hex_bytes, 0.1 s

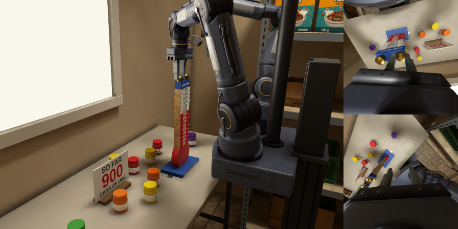R 194 115 1327, 0 100 0, 96 0 28, 46. L 35 196 1152, 0 100 0, -69 0 -73, 25. Base. Camera 626, 0 30 95, 100 -1 0

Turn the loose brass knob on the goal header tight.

80080080080080080094C80080080080080080094A800800800
